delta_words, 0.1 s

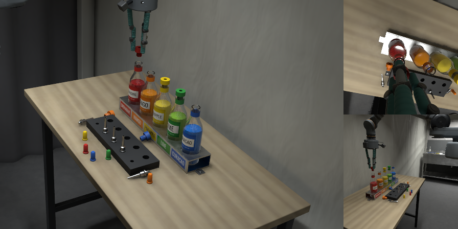R -54 628 1559, 0 100 0, 100 0 5, 27. Camera 883, 4 49 87, 100 -9 0

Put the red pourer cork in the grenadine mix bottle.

R right 0 tipaway 0 close 9
